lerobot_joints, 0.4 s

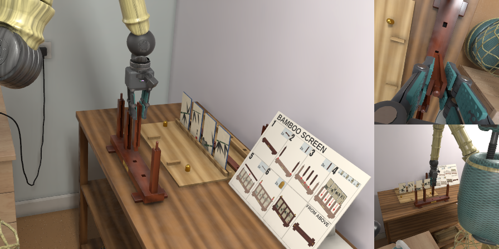R joints 150 7 -29 137 33 -15 84, 450 -431 229, 0 -1 -100, -58 81 -1, 19. Torso joints 736. Base. Camera -861 -829 849, 89 16 -43, 22 -97 10
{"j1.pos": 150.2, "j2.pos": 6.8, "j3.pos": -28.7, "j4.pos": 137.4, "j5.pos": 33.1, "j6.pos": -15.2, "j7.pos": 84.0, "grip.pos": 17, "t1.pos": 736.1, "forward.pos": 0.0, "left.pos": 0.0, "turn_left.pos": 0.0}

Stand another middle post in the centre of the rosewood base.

{"j1.pos": 146.7, "j2.pos": 10.9, "j3.pos": -26.2, "j4.pos": 136.9, "j5.pos": 34.1, "j6.pos": -9.8, "j7.pos": 83.0, "grip.pos": 0, "t1.pos": 736.2, "forward.pos": 0.0, "left.pos": 0.0, "turn_left.pos": 0.0}
